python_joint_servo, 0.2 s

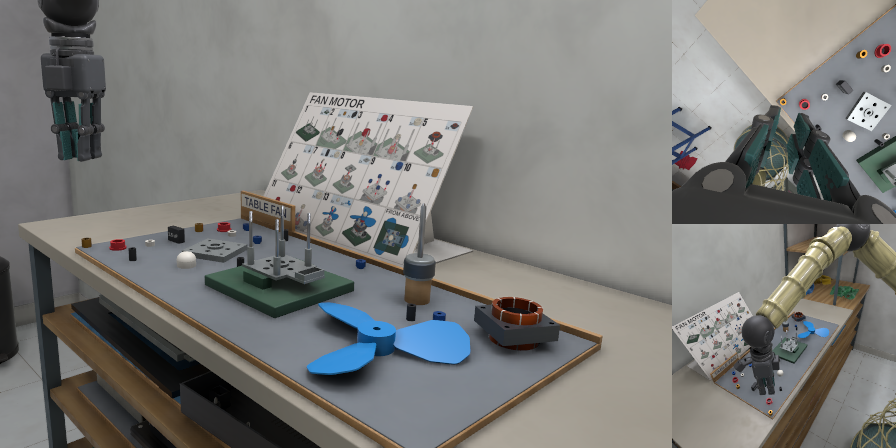R joints 131 -1 57 89 -44 -66 48, 676 223 180, 0 0 -100, 33 -94 0, 22. Torso joints 517. Camera 52 -647 326, 83 50 -26, 52 -85 3
arm.servo_j([2.278, -0.023, 0.994, 1.550, -0.764, -1.148, 0.834])
arm.gripper.move(0.022)
torso.move(0.517)

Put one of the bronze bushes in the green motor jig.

arm.servo_j([2.253, -0.034, 0.974, 1.557, -0.788, -1.109, 0.833])
